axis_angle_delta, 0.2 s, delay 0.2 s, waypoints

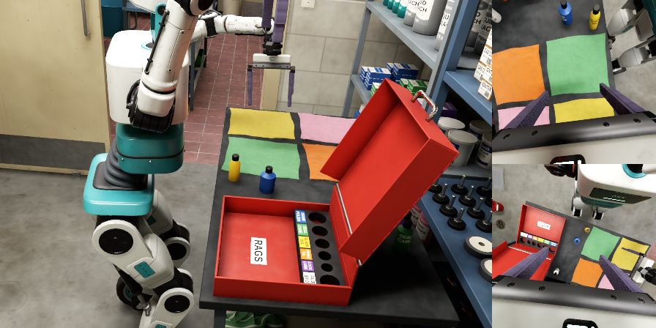R 346 -139 509, 0 0 -100, 0 100 0, 128. L 449 192 171, 1 -26 -96, -98 18 -6, 128. Base. Camera 82 -1236 780, 18 84 -51, 98 -16 9

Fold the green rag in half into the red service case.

right position: 0.0 0.0 0.0
left position: -0.3 0.2 -1.5; rotation: 0.93 0.24 -0.29 4.2
base: 0.0 0.0 0.0
